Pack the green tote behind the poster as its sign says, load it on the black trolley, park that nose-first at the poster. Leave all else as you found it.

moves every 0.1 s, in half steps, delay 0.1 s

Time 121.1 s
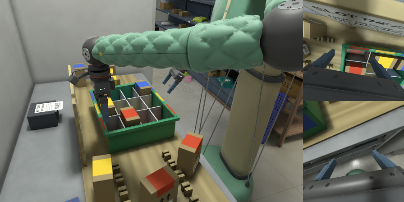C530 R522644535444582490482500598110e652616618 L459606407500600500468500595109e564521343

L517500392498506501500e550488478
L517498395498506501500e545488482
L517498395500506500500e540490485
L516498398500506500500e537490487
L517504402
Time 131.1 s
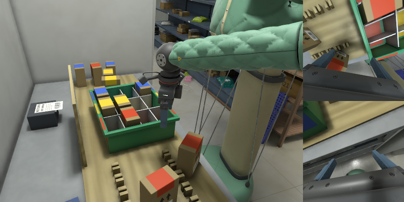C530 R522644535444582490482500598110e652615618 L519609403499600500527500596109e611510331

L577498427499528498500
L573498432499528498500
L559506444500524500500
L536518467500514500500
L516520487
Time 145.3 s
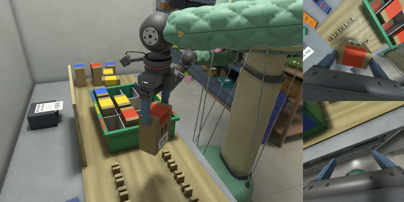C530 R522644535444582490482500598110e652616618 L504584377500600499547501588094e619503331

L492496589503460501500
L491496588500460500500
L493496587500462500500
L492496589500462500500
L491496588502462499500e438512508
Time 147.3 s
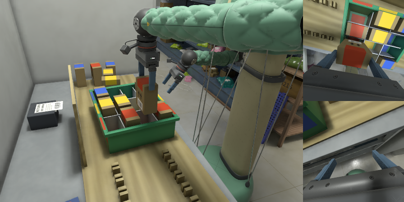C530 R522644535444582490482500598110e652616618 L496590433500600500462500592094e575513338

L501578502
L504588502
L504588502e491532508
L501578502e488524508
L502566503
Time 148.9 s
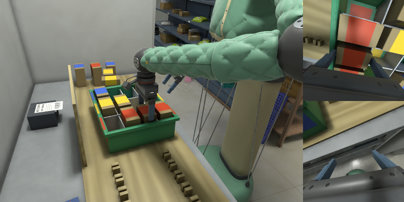C530 R522644535444582490482500598110e652616618 L496621433500600499462501592101e571526341

L504480502
L502460503
L495434511501502502500
L488418522500506500500
L479438545500520500500e457484514
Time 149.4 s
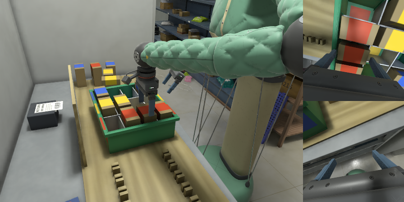C530 R522644535444582490482500598110e652616618 L496614433500600500462500592101e572523340

L468468564500532500471e429498530
L460490577500540500500e415512542
L457498584500542500500e411516547
L458500585500542500500e412512549
L459498583500540500500
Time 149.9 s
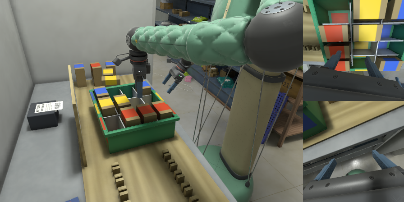C530 R522644535444582490482500598110e652616618 L487606449500600500488500599072e555523348

L457496584498540501500
L459498583498540501500
L458500585500540500500
L457500584500540500500e424504563
L456498582500540500500e426502566
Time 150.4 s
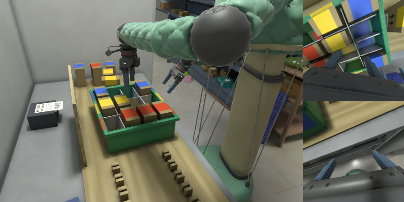C530 R522644535444582490482500598110e652615618 L474606472500600500528500596072e530526366

L458498581501540502500e430500568
L457498584501540502500
L457498584500540500500
L459498583500540500500
L459500583500540500500
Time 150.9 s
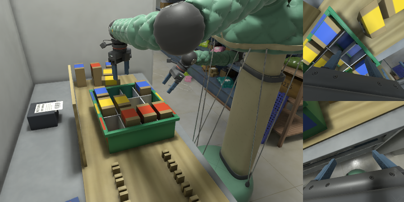C530 R522644535444582490482500598110e652615618 L462607493500600500560500580072e513527383

L459500583500540500500e442496579
L459498583501540502500
L457496584499540503500
L458498581500540500500
L459498583500540500500
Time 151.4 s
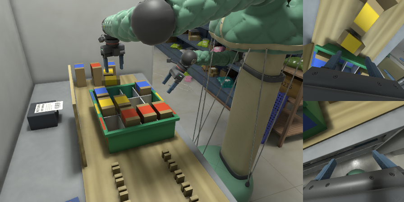C530 R522644535444582490482500598110e652616618 L452607512500600500583500556072e502526399

L459500580501540502500e462500583
L462504576501540502500e464500584
L466510564501536502500e472504574
L480522542500522500500
L492528520
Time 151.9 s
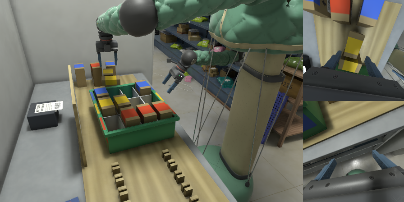C530 R522644536444582490482500598110e652615618 L441609532500600500597500524072e492526420

L499522506
L502506499501500502500
L501496497
hold
hold
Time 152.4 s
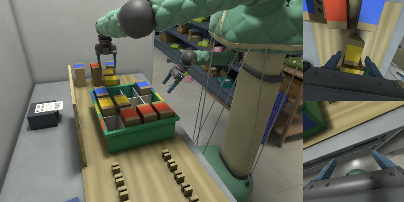C530 R522644536444582490482500598110e652615618 L439613534500600500598500520072e491528424

hold
L503498498
L504498495
hold
hold
hold
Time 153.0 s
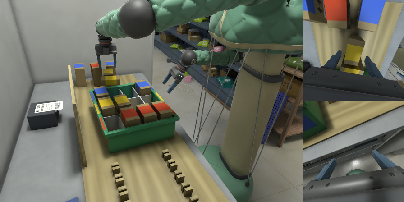C530 R522644536444582490482500598110e652615618 L440613534500600500598500520072e491529423

L503506498
L502518496
L504536495
L502544496
L503540498
L502528499
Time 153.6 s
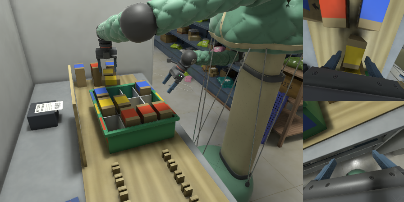C530 R522644536444582490482500598110e652615618 L440620533500600500598500520072e492532424

L502512499
hold
hold
L503498498500500500472
hold
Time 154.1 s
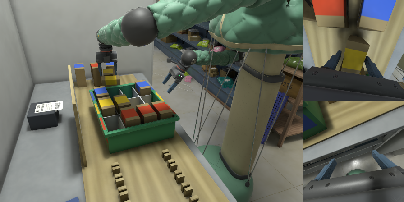C530 R522644536444582490482500598110e652615618 L440624533500600500598500520072e493535424

hold
L502496499
hold
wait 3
L502488499e497492502
L502472499
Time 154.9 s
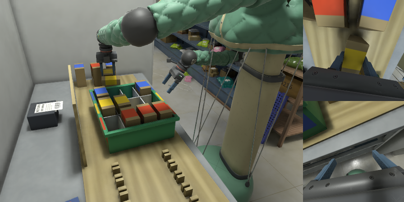C530 R522644536444582490482500598110e652615618 L440624533500600500598500520052e493535424

L502444499
L503412501
L504390499e491446489
L503382501e491440489
L507384493e495442482
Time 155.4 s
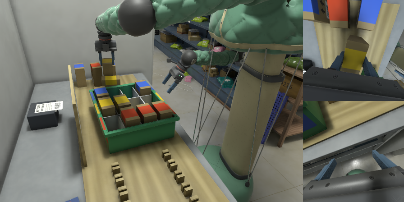C530 R522644536444582490482500598110e652615618 L440606533500600500598500520052e491526422

L514390481500498500500e499446474
L528414455500496500500
L545454427500494500500
L555482406500494500500
L559494398500494500500e548496403
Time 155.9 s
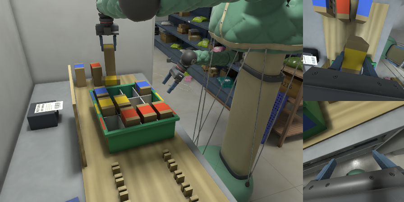C530 R522644536444582490482500598110e652615618 L448586520499600500597501523052e496514405

L562498399500492500500e552494405
L562498401500492500500e558498406
L562498401499492498500e562498408
L560496402499492498500e565494411
L560498402500492500500e573498411
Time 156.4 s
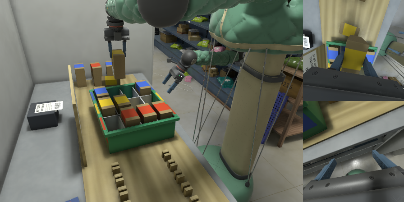C530 R522644535444582490482500598110e652615618 L462586497499600500596501529052e508512385

L562498401500494500500e578496412
L562498401500494500500e582494417
L562498401499492498500e587496418
L559496405499492498500e589496424
L556498407499492498500e590496430
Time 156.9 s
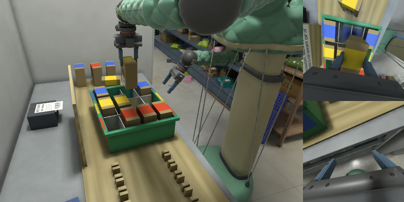C530 R522644535444582490482500598110e652615618 L477586472500600500593500536052e529511363

L547506426500494500500e577500446
L529518457e547502469
L513520484e518508491
hold
hold
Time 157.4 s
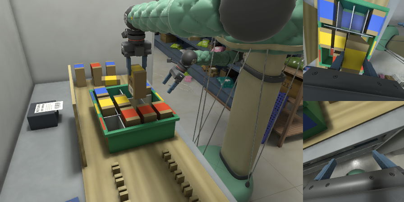C530 R522644535444582490482500598110e652616618 L486590458500600500592500539052e545511351

hold
hold
hold
hold
L502496506
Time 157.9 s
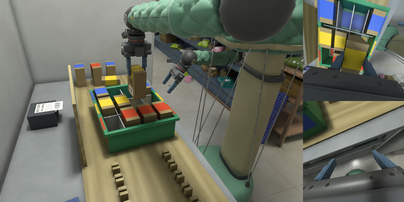C530 R522644535444582490482500598110e652615618 L486590458500600500592500539052e546511351

hold
hold
hold
hold
L503512501
L503532501497500499500
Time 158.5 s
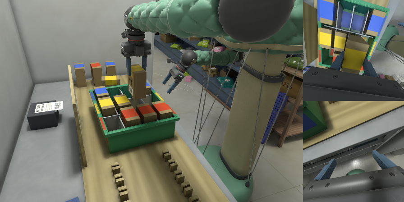C530 R522644535444582490482500598110e652615618 L485590459500600500592500539052e546511351

L501560502
L499580503
L501590502e492540513
L504588502e492538513
L502578503e495538511
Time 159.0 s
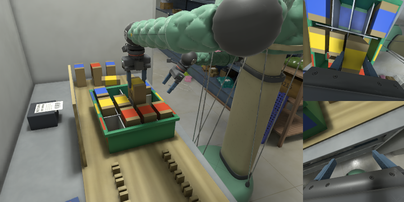C530 R522644535444582490482500598110e652615618 L485606458500600499592500539052e544519353

L504566502e495532511
L501546502e497526509
L501528502e497518507
L502512503e498510504
L502502503e497502502
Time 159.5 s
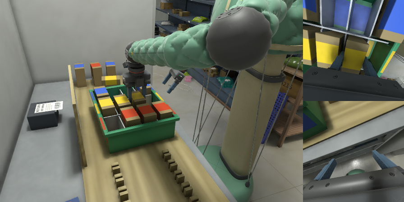C530 R522644535444582490482500598110e652615618 L485622458500600499592500539052e543526355

hold
hold
L501498502500500500510
L501498502500500500506
hold
hold
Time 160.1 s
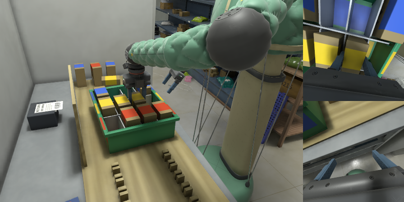C530 R522644535444582490482500598110e652616618 L485623458500600499592500539057e543526355

L501488502
L501472502
L498446508
L493424519
L474428541498504501500
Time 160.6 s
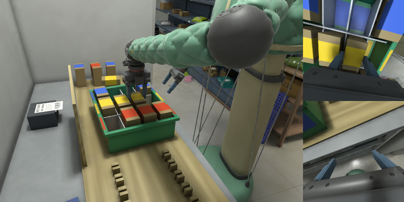C530 R522644535444582490482500598110e652616618 L485618459500600499592500539058e543524355

L452460573500508500500e428488550
L437488593499510498540
L431498599500510500540
L434498599500510500540
L436496598501510502540e421512587
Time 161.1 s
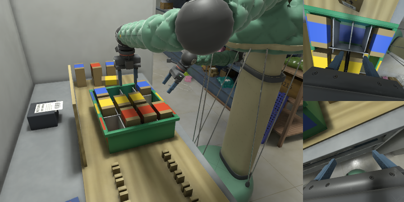C530 R522644535444582490482500598110e652616618 L472609476500600499594500533061e526522368

L437496597501510502526e425508589
L436496598501510502500e428510594
L436498598500510500500e433512595
L436500595500510500500e439512596
L448506578501508502500e456512578
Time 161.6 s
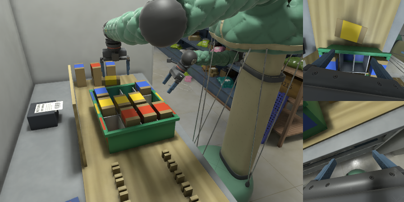C530 R522644535444582490482500598110e652616618 L455609501500600499597500524109e507525391

L469518547
L489520519501502502500
L499512503
hold
hold
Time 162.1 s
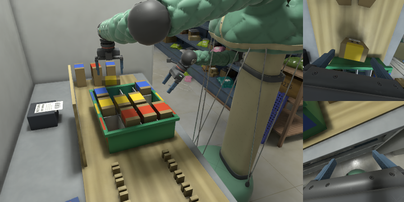C530 R522644536444582490482500598110e652615618 L447613512500600500598500520109e500528402

hold
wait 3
L502498499
hold
hold
hold
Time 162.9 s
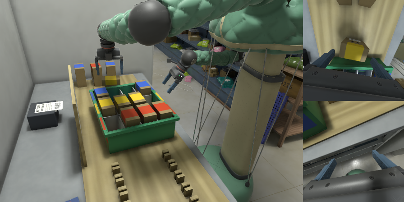C530 R522644536444582490482500598110e652615618 L447613512500600500598500520109e501528402

L503506501
L503520501
L502536499
L502544499
L504540499498502501500
L503528501
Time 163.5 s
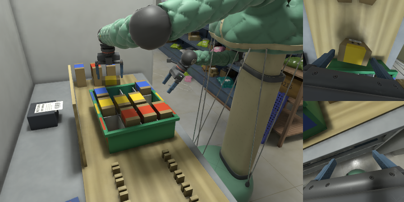C530 R522644536444582490482500598110e652615618 L447620512500600500598500520109e501532403

L502514499
L502504499
hold
L503496501500500500477
hold
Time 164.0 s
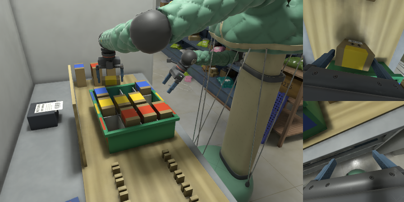C530 R522644536444582490482500598110e652615618 L447624512500600499598501519109e501534404

hold
hold
hold
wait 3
L502494499500500500504
L502480499
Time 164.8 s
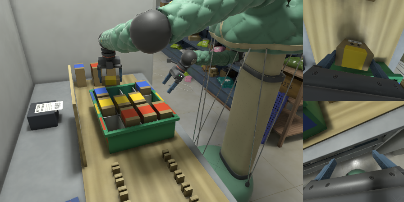C530 R522644536444582490482500598110e652615618 L447624512500600499598500519094e501534404

L503460501e495478496
L501426502e493460493
L501396502e494452487
L506382498e496448483
L510382493e498442479
